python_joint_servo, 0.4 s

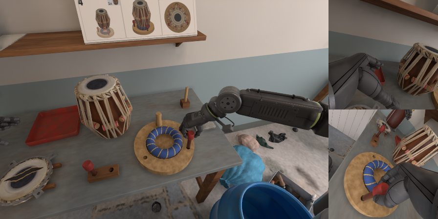R joints 81 72 -88 122 98 -52 -27, 425 -197 845, 2 -2 -100, 32 95 -2, 22, tips 13 19 104, 18 54 106, 4 54 105, -10 48 102, -24 49 92. L joints -1 73 12 99 112 -50 25, 507 372 947, 14 -81 -57, -99 -17 0, 81, tips 12 11 103, 18 -87 105, 3 -89 106, -11 -90 102, -23 -88 86. Torso joints 609. Base. Head -14 43. Camera 133 -20 1285, 71 -18 -68, -24 -97 0
right.servo_j([1.407, 1.251, -1.539, 2.121, 1.710, -0.904, -0.471])
right.gripper.move(0.022)
right.move_thumb(0.013, 0.019, 0.104)
right.move_index(0.018, 0.054, 0.106)
right.move_middle(0.004, 0.054, 0.105)
right.move_ring(-0.010, 0.048, 0.102)
right.move_little(-0.024, 0.049, 0.092)
left.servo_j([-0.022, 1.275, 0.201, 1.736, 1.956, -0.875, 0.439])
left.gripper.move(0.081)
left.move_thumb(0.012, 0.011, 0.103)
left.move_index(0.018, -0.087, 0.105)
left.move_middle(0.003, -0.089, 0.106)
left.move_ring(-0.011, -0.090, 0.102)
left.move_little(-0.023, -0.088, 0.086)
torso.move(0.609)
base.move(0.000, 0.000, 0.000)
head.move(-0.245, 0.748)

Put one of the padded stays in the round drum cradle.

right.servo_j([1.384, 1.250, -1.550, 2.115, 1.693, -0.881, -0.481])
right.gripper.move(0.007)
right.move_thumb(0.014, 0.032, 0.102)
right.move_index(0.017, 0.046, 0.104)
right.move_middle(0.004, 0.051, 0.104)
right.move_ring(-0.010, 0.049, 0.102)
right.move_little(-0.023, 0.050, 0.092)
left.move_thumb(0.012, 0.011, 0.104)
left.move_index(0.018, -0.089, 0.105)
